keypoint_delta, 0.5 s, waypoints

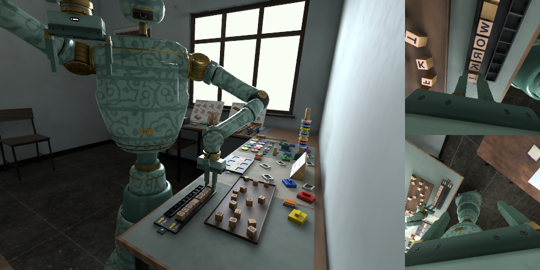R -305 -32 517, 0 100 0, -96 0 -27, 110. L 48 399 732, 1 100 1, -87 0 50, 21. Base. Camera 437, 1 24 97, 100 -4 0

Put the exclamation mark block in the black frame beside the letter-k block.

R500500500500499500500499500 L500508500507500495494500503 B500500500
